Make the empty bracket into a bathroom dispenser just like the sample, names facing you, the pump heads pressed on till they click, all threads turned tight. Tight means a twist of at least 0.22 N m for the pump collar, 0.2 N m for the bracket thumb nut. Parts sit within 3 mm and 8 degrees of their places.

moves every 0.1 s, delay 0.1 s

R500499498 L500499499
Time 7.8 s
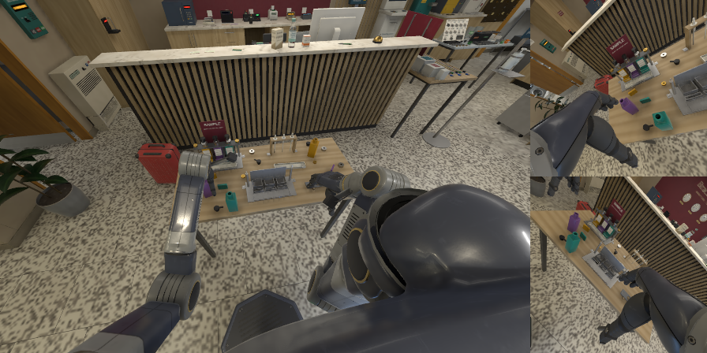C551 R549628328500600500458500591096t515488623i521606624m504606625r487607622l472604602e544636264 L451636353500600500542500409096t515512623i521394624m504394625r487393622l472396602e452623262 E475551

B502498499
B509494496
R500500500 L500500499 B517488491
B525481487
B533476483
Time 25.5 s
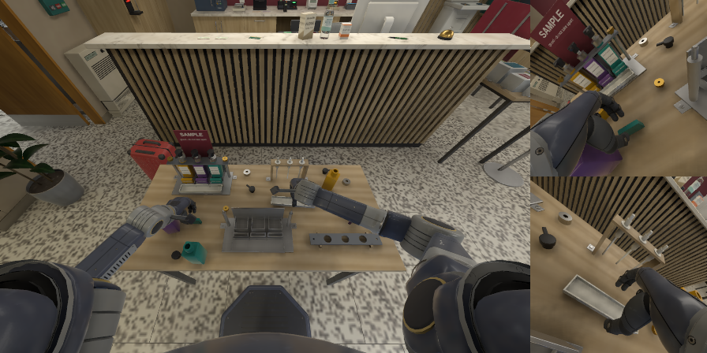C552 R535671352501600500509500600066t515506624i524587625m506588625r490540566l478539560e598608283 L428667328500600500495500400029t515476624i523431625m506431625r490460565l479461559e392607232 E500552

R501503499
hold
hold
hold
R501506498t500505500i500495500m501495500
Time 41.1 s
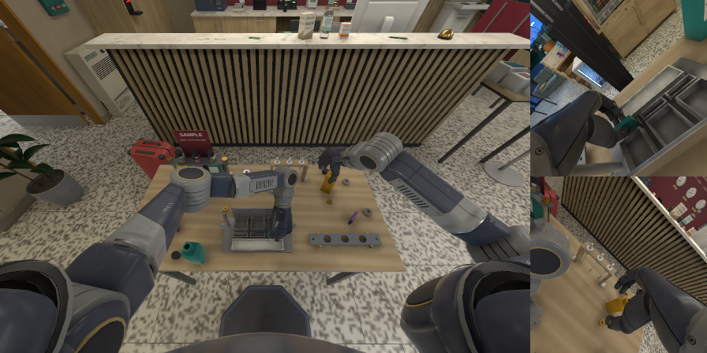C552 R558623348500600500483500599052t515513625i523580626m506580625r490540566l479539560e618590269 L513672312500600497513503599005t516465624i523444625m506446626r490457556l478458551e457593311 E500552

L499498500t500501500i500499500m500499500
L499496499t500502500i500498500m500498500
L499490499t500503500i500497500m500497500
L499484499501500500500t500504500i500496500m500496500
L498484499502500500500t500505500i500494500m500490500r500502504l500502503
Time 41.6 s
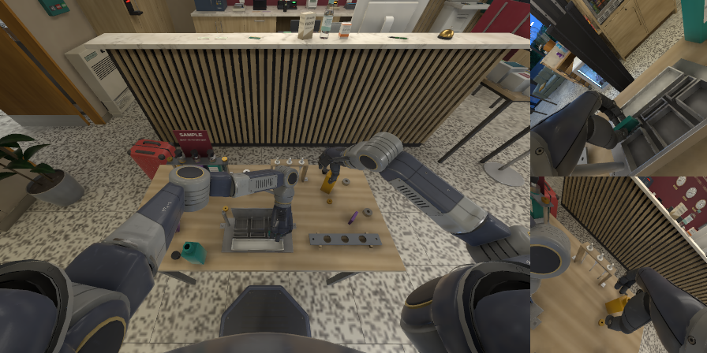C552 R558623348500600500483500599052t515513625i523580626m506580625r490540566l479539560e618590269 L513669312500600497513503599011t516468624i523441625m506443626r490457556l478458551e456591312 E500552

L499487498503500500500t500503500m500492500r500501504l500501503
L499491499r500502507l501502506
L499495499r500500504l501501503
Li500499500r500500504
Lr500500502l500500502
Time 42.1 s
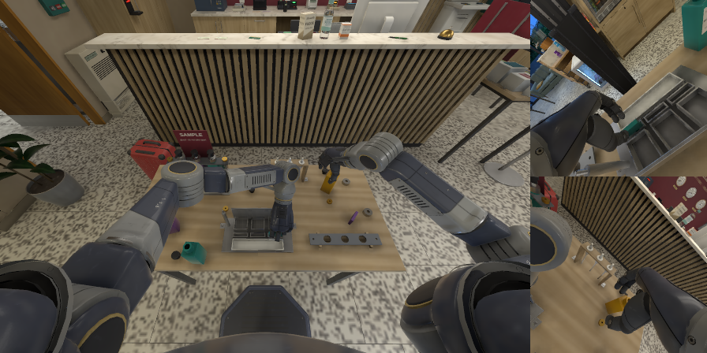C552 R558623348500600500483500599052t515513625i523580626m506580625r490540566l479539560e618590269 L513664312500600500513500599022t516472624i523435625m506435626r490459562l479460556e453589313 E500552

Lr500500502
Lr500500502
Ll500500502 B500501500
Lr500501501 B500508500
Lr500501501 B500517500
L497499499l501501501 B500521500
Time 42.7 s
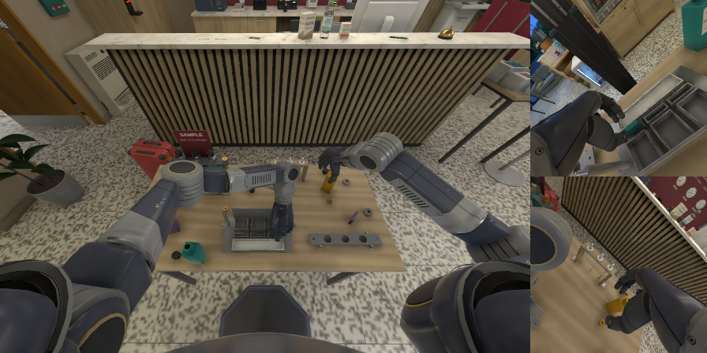C552 R557623348500600500483500599052t515513625i523580626m506580625r490540566l479539560e615590270 L512664312500600500513500599022t516472624i523435625m506435626r490459566l478460559e450589313 E500552

B500514500
R498499499500500500500
hold
hold
hold
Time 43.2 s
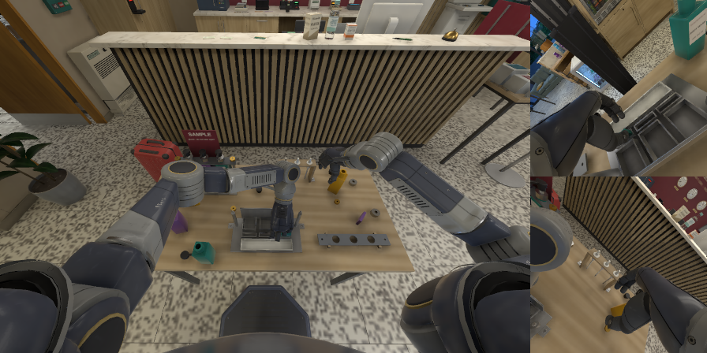C552 R558623348500600500483500599052t515513625i523580626m506580625r490540566l479539560e619590269 L513664312500600500513500599022t516472624i523435625m506435626r490460566l479461560e454589313 E500552

hold
hold
hold
hold
hold
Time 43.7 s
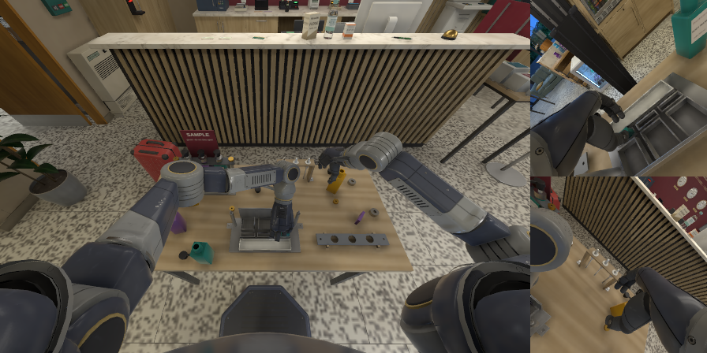C552 R558623348500600500483500599052t515513625i523580626m506580625r490540566l479539560e619590269 L513664312500600500513500599022t516472624i523435625m506435626r490460566l479461560e454589313 E500552

R511501495500495500500t500506500i500494500m500494500 L500486499t499505500i500495500m500495499
R522504490500490500500t500501500i500499500m500499500 L496472500500498500500
R534508485500486500500t500506499i500497499m500497499r500500499l500500499 L485466504500486500500
R543513482500482500500t500503500i500496500m500497500r500500501l501500500 L474467508500474500500e451491500
R548518481500479500500t500504500i500495500m500496500 L466475512500466500500e440495492
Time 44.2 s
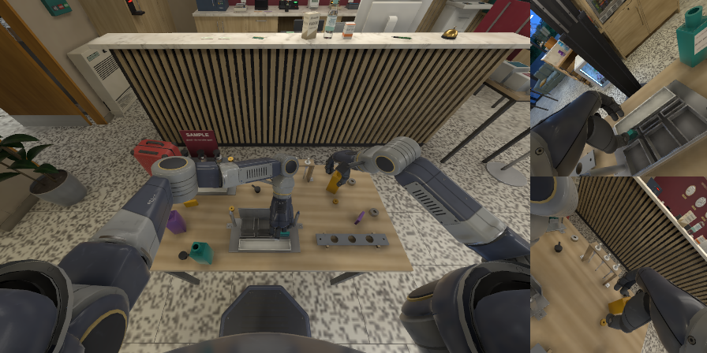C552 R569626343500600500466500594045t515517624i523577625m506577625r490540565l478539559e622592253 L509652314500600500498500600032t515477624i523430625m506430625r490460566l479461560e440585314 E500552

R548522481500479500500t500504500i500495500m500496501r500500501l500500501 L462484513500461500500e437500483
R546528482501480500500t500504500i500496500m500496500 L462489513500459500500e439503476
R543534483500482500500m500499500 L462492513500460500500e443504470
R537540485500484500500t500508499i500495499m500496499r500501498l500501498 L462494514500460499500e448503466
R531545487500486499500t500501500i500499500m500499500r500501500l500500499 L462495514500460500500
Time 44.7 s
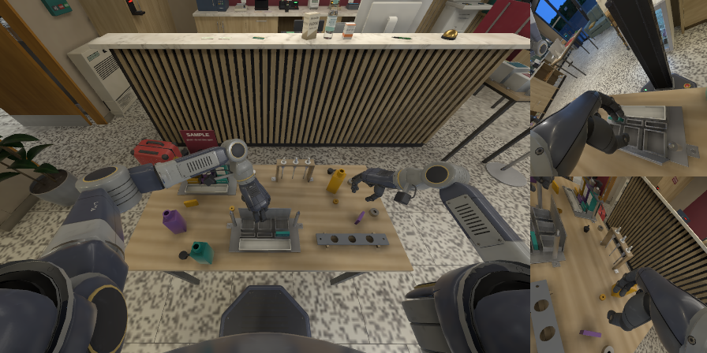C552 R595642334499600500435500576034t515522624i524571626m506572625r490540566l478539560e621597239 L489644322500600501431500572032t515477624i523430625m506430625r490460566l479461560e407586300 E500552

R522547491500490499500t500506499i500497499m500496499r500500499l501500499 L461497513500460500500
R514545494500493499500t500497501i500502501m500500501r500500501l501500501 L461497513500460500500e464503457
R507535496500496499500 L462498514500460500500e469500458
R503522498l500500501 L462499514500460500500e474499459
R500511499t500499500 L462500513500460500500e479499460
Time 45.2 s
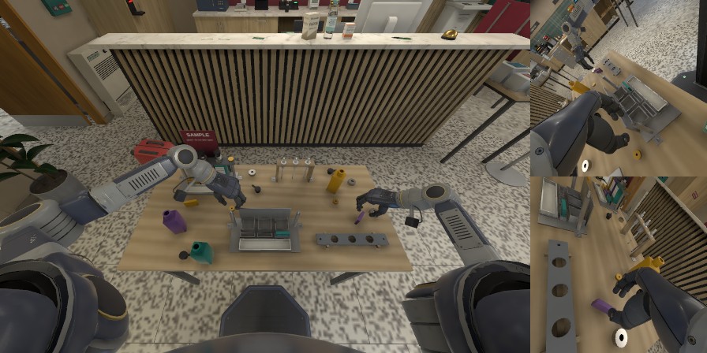C552 R604665330499600500425500566031t515524625i524570626m506570626r490540566l479539559e616604240 L468643330500600501400500503032t515477624i523430625m506430625r490460566l479461560e388587276 E500552

R500504499 L462501513500460500500e483497463
L462502513500460500500e487497467
L462502513500460500500e490497471
L463503514500460500500e493499476
L463505514500459500500e497504481
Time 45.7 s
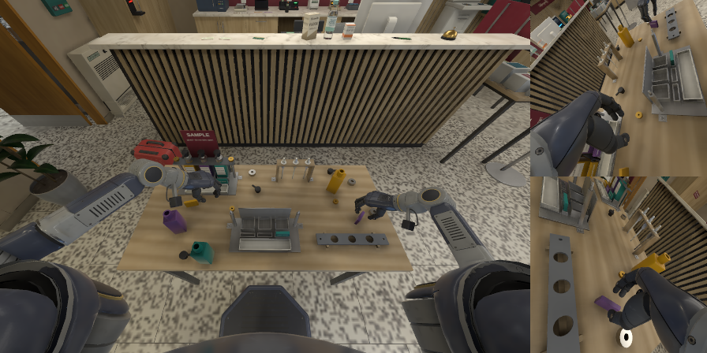C552 R605667330500600500425500566032t515524625i524570626m506570626r490540566l479539560e616605240 L448644339500600500427500432032t515477624i523430625m506430625r490460566l479461560e381587259 E500552

L463507514500459500500
L463508514500460500500
L462511514500460500500
L464517513500461501500
L472530510500469501500
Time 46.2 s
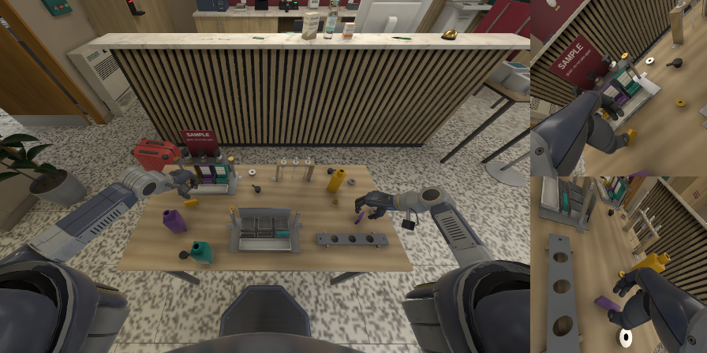C552 R605667330500600500425500566032t515524625i524570626m506570626r490540566l479539560e616605240 L427649347501600500495500400032t515477624i523430625m506430625r490460566l479461560e385597253 E500552

L482540506500480501500e517527501
L491536502500490501500e513518501
L498526499
L500514499
L500506499
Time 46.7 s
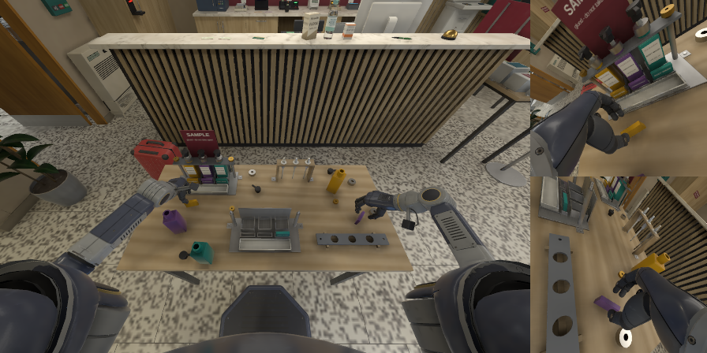C552 R605667330500600500425500566032t515524625i524570626m506570626r490540566l479539560e616605240 L420666349500600500521500402032t515477624i523430625m506430625r490460566l479461560e391607252 E500552

L500502499
hold
hold
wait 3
R500500500
hold
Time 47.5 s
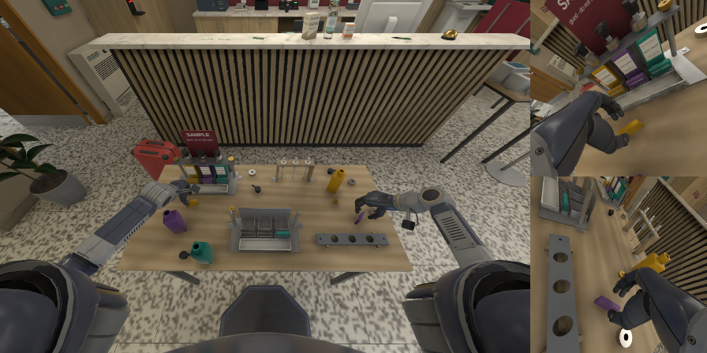C552 R605667330500600500425500566032t515524625i524570626m506570626r490540566l479539560e616605241 L420667350500600500521500402032t515477624i523430625m506430625r490460566l479461560e392607252 E500552

hold
hold
R499507499t500506500i500493500m500494500
R499514499500499500500
R499514500i500493500m500494500
R500511500t500505500i500493500m500494500
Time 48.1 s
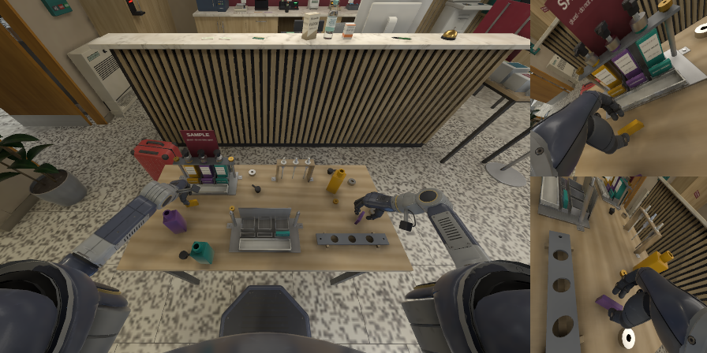C552 R604671331500600500424500565021t515528625i524565626m506565626r490540566l479539560e615607242 L420667350500600500521500402032t515477624i523430625m506430625r490460566l479461560e392607252 E500552

R500507499t500504500i500493500m500494500
R500503499t500505500i500492500m500494500
Rt500505499i500492499m500494499
Rt500505500i500493499m500494500
Rt500501500i500497499m500494500
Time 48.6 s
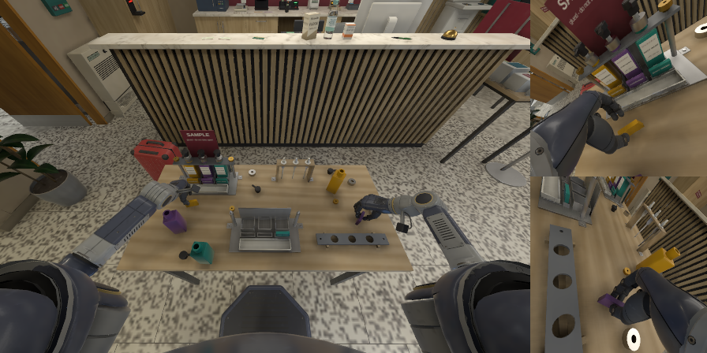C552 R605674331500600500424500565008t515533625i524555626m506557626r490540566l479539560e614608242 L420667350500600500521500402032t515477624i523430625m506430625r490460566l479461560e392607252 E500552

Rt500506498i499496498m500498498l500500499
Rt501512496i498494498m500497497r500500497l500500497
Rt502518494i498493497m500496496
Rt502516495r500500497l501500497
Ri498491497m500493497r500500497l501501498
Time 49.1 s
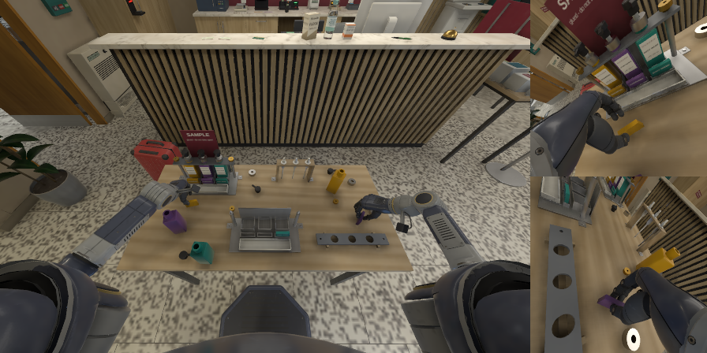C552 R605674331500600500424500565005t515535624i524554626m506556625r490540564l479539557e614607242 L420667350500600500521500402032t515477624i523430625m506430625r490460566l479461560e392607252 E500552

Rl501501498
Rm499493497r500500497l500500498
R500498499r500500497l500500498
R500487499e505493498
R500473499r500501497l500501498e509488496
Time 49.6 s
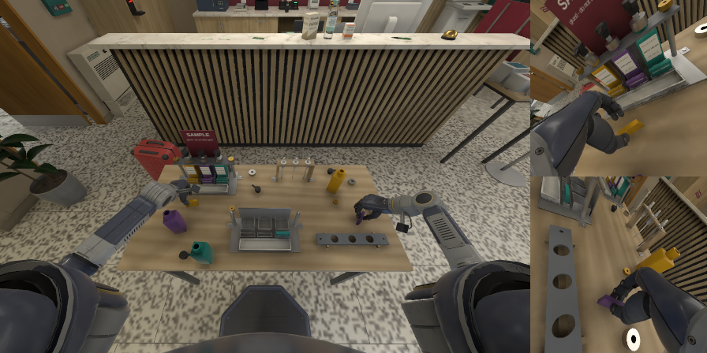C552 R605673331500600500424500565005t515535624i524554626m506556625r490540560l479540554e615606242 L420667350500600500521500402032t515477624i523430625m506430625r490460566l479461560e392607252 E500552

R500459498e511484494
R498448498e513480495
R492445498500496500500r499501499l500501499e514478500
R484448496500489500500e513478505
R467460494500478500500e509483514
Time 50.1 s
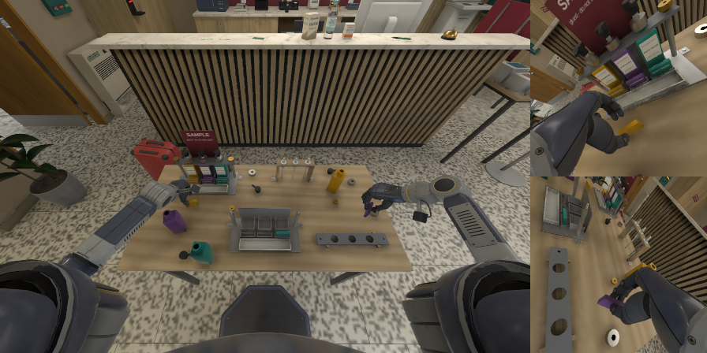C552 R602648330500600500421500562005t515535624i524554626m506556625r490542557l478541552e622595240 L420667350500600500521500402032t515477624i523430625m506430625r490460566l479461560e392607253 E500552

R452473491500469500500t503515495r500501499e505488523
R444483489500464501500e502492530
R442489488500463501500e499494536
R441492488500462500500e495495543
R441494488499462500500e491495547
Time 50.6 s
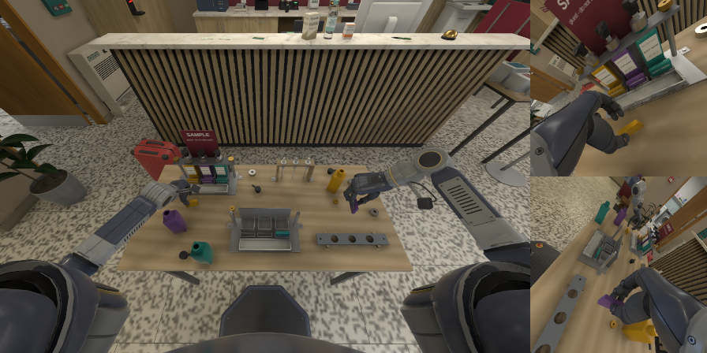C552 R575636325500600501400500504005t515534624i524554626m506556625r490543556l478542551e623591257 L420667350500600500521500402032t515477624i523430625m506430625r490460566l479461560e392607252 E500552

R441496488499462500500e485495552
R441498488500462500500e479496554
R441500488500462501500e472496555
R441502487500463501500e463496556
R442505488500463500500e455496554
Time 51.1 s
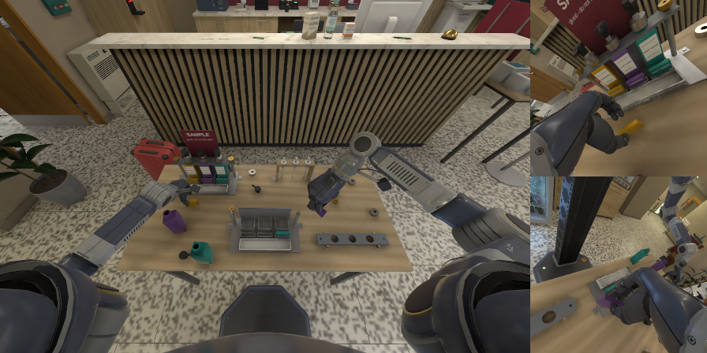C552 R542635319500600500423500436005t515534624i524554626m506556625r490543556l478542551e609588287 L420667349500600500521500402032t515477624i523430625m506430625r490460566l479461560e392607252 E500552

R442507488500462500500e445496552
R442510488500463501500e438497546
R444515488500465501500e434499537
R453526489501470500500e438503525
R465537491501477500500e448509512
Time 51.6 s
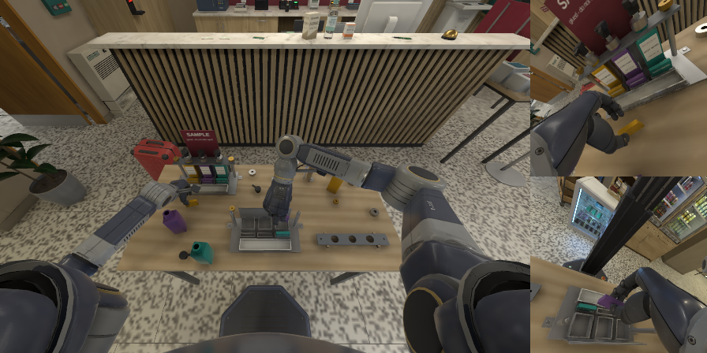C552 R511641313500600500483500402005t515534624i524554626m506556625r490543556l478542551e577587309 L420667349500600500521500402032t515477624i523430625m506430625r490460566l479461560e392607252 E500552

R482546495500487501500e467516501
R496548498e483519495
R502538499e492515495
R502524499
R501512500
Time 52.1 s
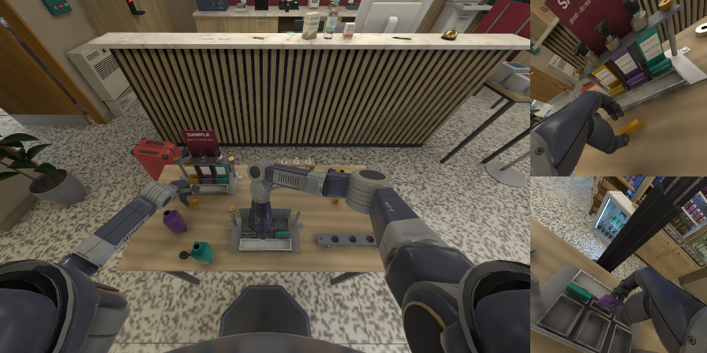C552 R504664312500600499499499400005t515534624i524554626m506556625r490543556l478542551e566595308 L420667349500600500521500402032t515477624i523430625m506430625r490460566l479461560e392607252 E500552

R500504499
hold
R501500499
hold
hold
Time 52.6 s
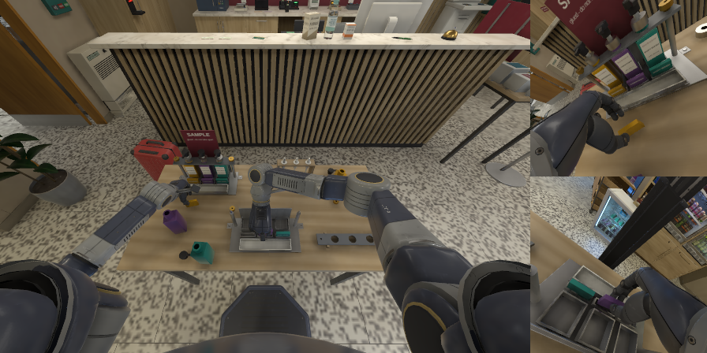C552 R504667312500600500499500400005t515534624i524554626m506556625r490543556l478542551e566596308 L420667349500600500521500402032t515477624i523430625m506430625r490460566l479461560e392607252 E500552

hold
Rm500494498l500500499
R501499499
R502499499
hold
hold
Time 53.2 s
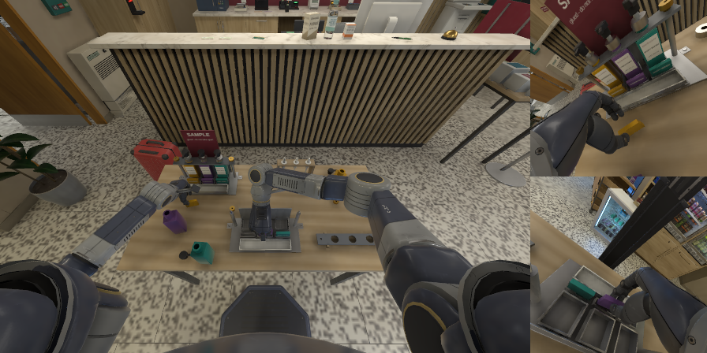C552 R504666312500600500499500400005t515535624i524554626m507556626r490543556l478542551e567596308 L420667349500600500521500402032t515477624i523430625m506430625r490460566l479461560e392607252 E500552

hold
R499502497506505496500
R498505496511510492500
R499506496511507494500
R500505496508502498500
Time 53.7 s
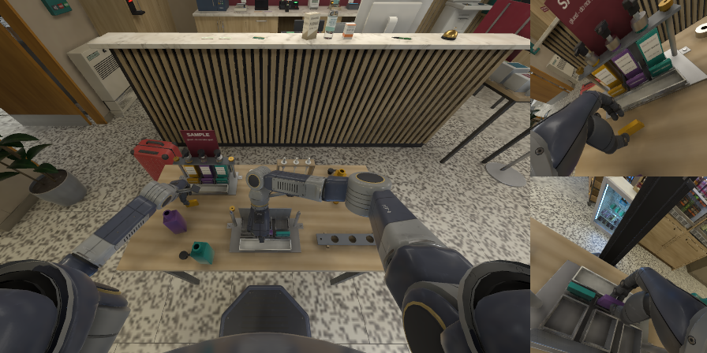C552 R503668311508599512490512401005t515535624i524554626m507556626r490543556l478542551e567595308 L420667349500600500521500402032t515477624i523430625m506430625r490460566l479461560e392607252 E500552

R499502495504500500500
R498501495502500501500
R498501495
R499500496499500500500
R500500499496500501500
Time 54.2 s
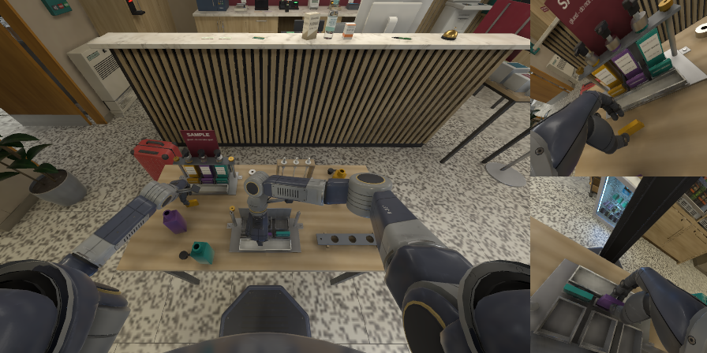C552 R502669310508598515490516402005t515535624i524554626m507556626r490543556l478542551e567596308 L420667349500600500521500402032t515477624i523430625m506430625r490460566l479461560e392607252 E500552

R501501502493500502500
R502502505490500503500
R504503506489500503500
R504504505491500503500
R503503503495500502500
